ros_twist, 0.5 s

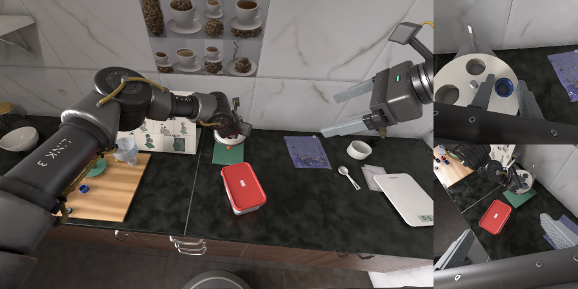R 427 -261 466, 41 49 -77, 83 -55 9, 110. L 682 -112 188, 66 -32 -68, -45 -90 -1, 38. Base. Camera 129 -1 708, 66 -1 -75, -1 -100 0

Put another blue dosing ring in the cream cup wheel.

right_twist: {linear: {x: 0.000, y: 0.000, z: 0.000}, angular: {x: 0.00, y: 0.00, z: 0.00}}
right_gripper: {position: 0.110}
left_twist: {linear: {x: -0.003, y: 0.030, z: 0.111}, angular: {x: 0.00, y: 0.00, z: 0.04}}
left_gripper: {position: 0.046}
cmd_vel: {linear: {x: 0.000, y: 0.000}, angular: {z: 0.000}}
